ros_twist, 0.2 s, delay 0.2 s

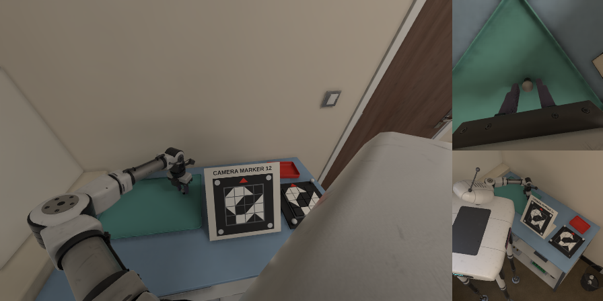R 759 -211 34, 0 0 -100, -90 -44 0, 35. Base. Head -40 37. Camera 236 -56 663, 61 -52 -60, -65 -76 0

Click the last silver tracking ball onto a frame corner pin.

twist: {linear: {x: 0.000, y: 0.000, z: 0.000}, angular: {x: 0.00, y: 0.00, z: 0.00}}
gripper: {position: 0.000}
cmd_vel: {linear: {x: 0.000, y: 0.000}, angular: {z: 0.00}}
head: {pan: 0.00, tilt: 0.00}
